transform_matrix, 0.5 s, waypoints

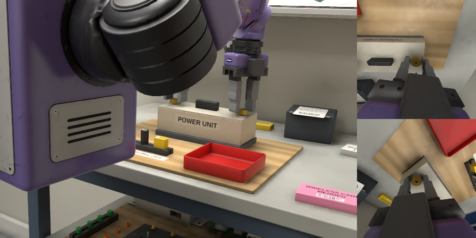R 586 -75 104, 0 0 -100, -93 37 0, 37. L 566 108 104, 0 0 -100, 6 100 0, 37. Base. Camera -258 -519 288, 78 58 -23, 61 -79 5
right matrix: -0.373 -0.928 -0.002 0.586 -0.928 0.373 -0.002 -0.075 0.003 0.001 -1.000 0.104; gripper: 0.037
left matrix: -0.998 0.064 0.000 0.566 0.064 0.998 0.002 0.108 0.001 0.002 -1.000 0.104; gripper: 0.037
base: 0.000 0.000 0.000

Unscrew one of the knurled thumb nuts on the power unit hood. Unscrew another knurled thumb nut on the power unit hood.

right matrix: -0.372 -0.928 0.000 0.586 -0.928 0.372 -0.002 -0.075 0.002 0.000 -1.000 0.096
left matrix: -0.999 0.050 0.002 0.566 0.050 0.999 0.002 0.108 -0.002 0.002 -1.000 0.096
base: 0.001 0.000 -0.001
